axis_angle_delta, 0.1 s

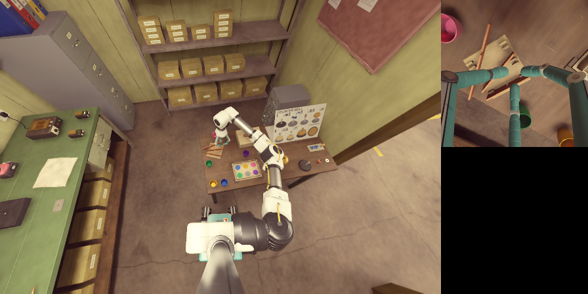R 610 -30 949, -1 0 -100, -97 -25 1, 21, tips 0 -17 200, 15 9 200, -15 9 200. Base. Camera 49 -9 1939, 47 -1 -88, -3 -100 0

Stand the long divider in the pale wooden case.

position: 3.2 4.9 -2.2; rotation: 0.07 -0.06 1.00 8.0; gripper: 2.1; thumb: 0.0 0.0 0.0; index: 0.0 0.0 0.0; middle: 0.0 0.0 0.0
base: 0.0 0.0 0.0
